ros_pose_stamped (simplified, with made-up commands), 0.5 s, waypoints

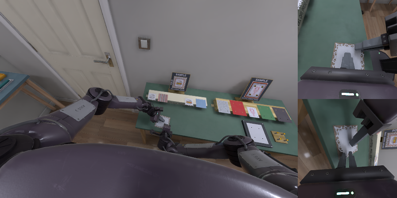R 410 -71 19, 73 -9 -68, 67 -8 73, 8. L 452 -42 18, -8 -65 -75, -99 12 0, 0. Base. Camera 121 13 827, 53 9 -84, 17 -99 0
right_pose: {position: {x: 0.4099, y: -0.0713, z: 0.0194}, orientation: {x: 0.687, y: 0.606, z: 0.265, w: 0.300}}
right_gripper: {position: 0.0084}
left_pose: {position: {x: 0.4523, y: -0.0424, z: 0.0177}, orientation: {x: 0.622, y: -0.700, z: 0.233, w: 0.261}}
left_gripper: {position: 0.0000}
base: {forward: 0.0000, left: 0.0000, turn_left: 0.000}

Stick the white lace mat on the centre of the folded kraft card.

right_pose: {position: {x: 0.3788, y: -0.0656, z: 0.0258}, orientation: {x: 0.686, y: 0.608, z: 0.266, w: 0.298}}
right_gripper: {position: 0.0094}
left_pose: {position: {x: 0.4520, y: -0.0407, z: 0.0135}, orientation: {x: 0.625, y: -0.702, z: 0.229, w: 0.256}}
base: {forward: 0.0001, left: -0.0001, turn_left: 0.000}
